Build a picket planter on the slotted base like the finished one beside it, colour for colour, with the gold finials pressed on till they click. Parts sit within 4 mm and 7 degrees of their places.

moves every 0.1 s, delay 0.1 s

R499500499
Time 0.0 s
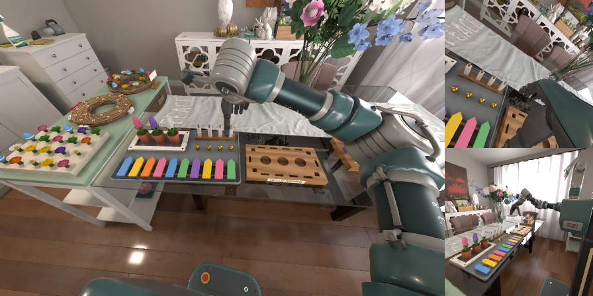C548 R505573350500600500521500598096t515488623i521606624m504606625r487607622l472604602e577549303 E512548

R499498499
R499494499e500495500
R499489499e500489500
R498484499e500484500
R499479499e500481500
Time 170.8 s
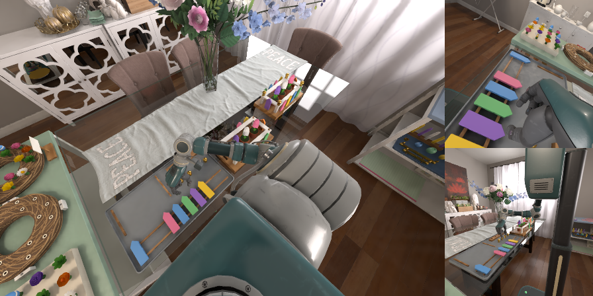C561 R454664294518596480427500431022t515521624i515573626m506543574r490540566l478539559e543620312 E454560

R476513469494499494500
R481514474494499495500
R486515481495500495500
R490514487497500496500
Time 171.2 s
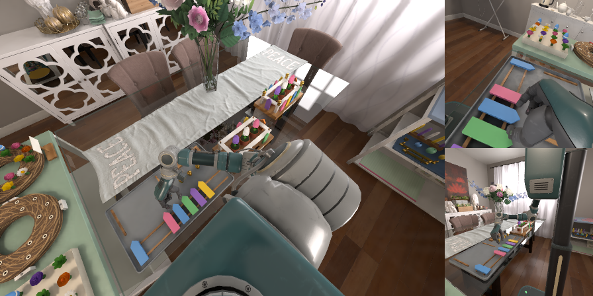C561 R445671281528591471428500430022t515521624i515573626m506543574r490540566l478539559e527626306 E454560

R495509493
R499503496499500500500
hold
hold
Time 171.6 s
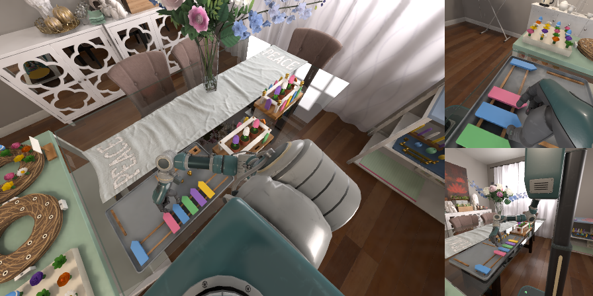C561 R443673280530590469428500430022t515521624i515573626m506543574r490540566l478539559e525627305 E454560

R500510499
R500520499
R501523498
R500518498501500501500
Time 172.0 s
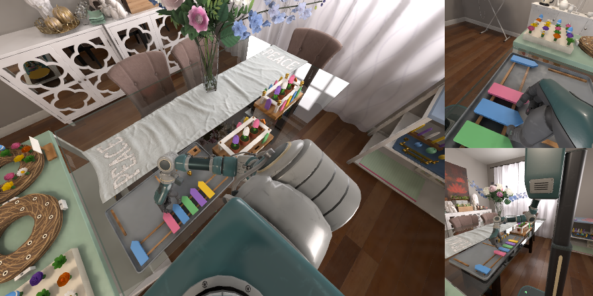C561 R443679280530590469428500430022t515521624i515573626m506543574r490540566l478539559e524627304 E454560

R500510499
hold
Ri499500500
hold
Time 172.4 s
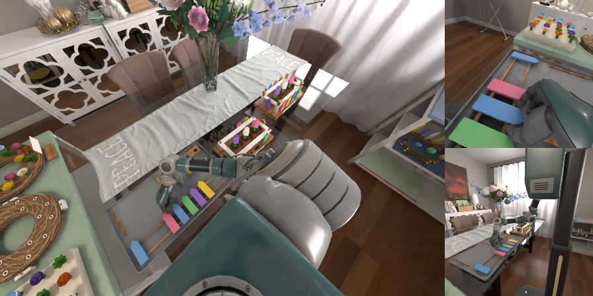C561 R443682280529591470429499430022t515521624i516573625m506543574r490540566l478539559e524628303 E454560

Rt499502500i499497500
Rt500504500i500495500
Ri500494500
Rt500504500i500494500
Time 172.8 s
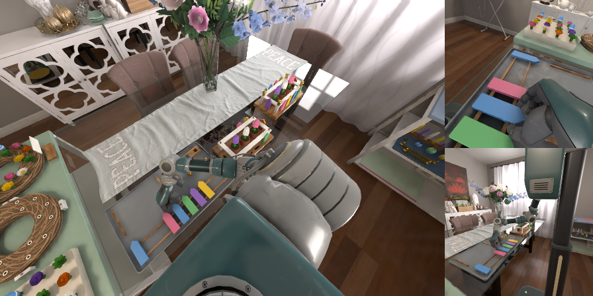C561 R443682280529591470428500430018t515523624i515570626m506543574r490540566l478539559e524628303 E454560

R500499499t500501500i500498499
R500497499499500499500m500500499r500500499l501500499
R500494498
R501490497498500498500t500501500m500500498
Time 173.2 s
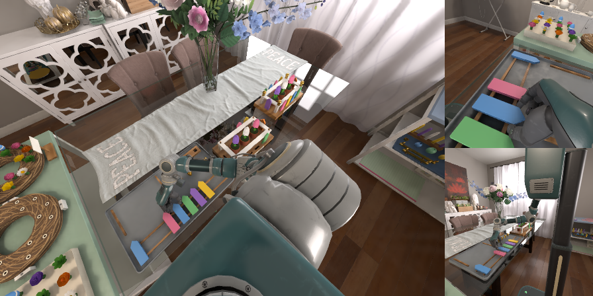C561 R443681279530590469428499430019t515523625i515570625m507543574r490540565l479539559e524627303 E454560

R503488497498500497500
R503486496497500497500
R504485495496500496500r500500499
R505485494496500496500
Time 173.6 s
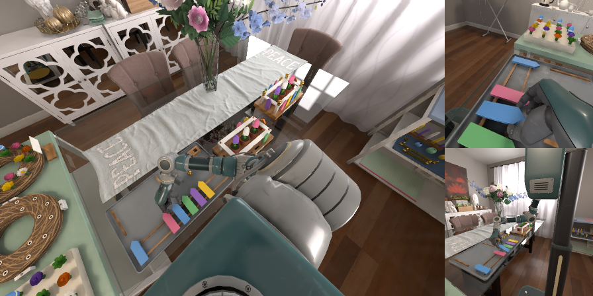C561 R445676278533588466428500430019t515522625i515569625m507543572r490540565l479539558e524627304 E454560

R505486494497500497500
R504489494498500498500
R503493495
R502497497
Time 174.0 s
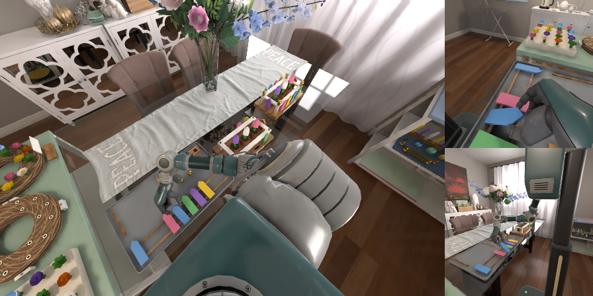C561 R447671276536585462428500430019t515522625i515569625m507543572r490540564l479539558e525627304 E454560

hold
hold
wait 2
Rt501506499i501495500l500500499
R500497499t501511498i501491499m500500498r500501498l500500498
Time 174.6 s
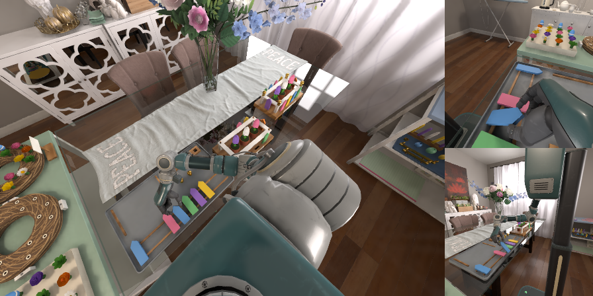C561 R447670276536585462428500430019t515523625i515569625m507543572r490540564l479539558e525627304 E454560

R500487499t502514497i502488498m500500497r500500497l500500497
R502475500i501488497m500500497
R509466505t501514497i502486497m500500497r500500497l501501498
R518461511m500500497r500500497l501501498
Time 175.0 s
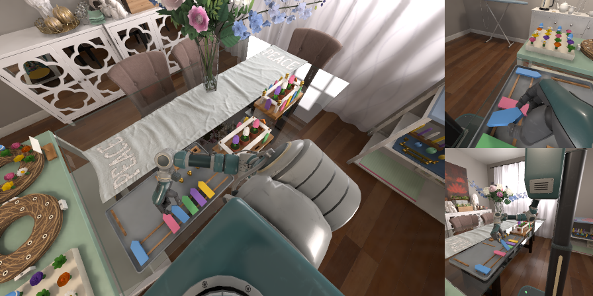C561 R448662277536585462428500430016t515525624i515569626m507543569r490540561l479540555e527626307 E454560

R529464518m500500497l501501498
R537470523m500500497r500501497l500500498
R542476526
R543480527m500501497l500501498e539484512
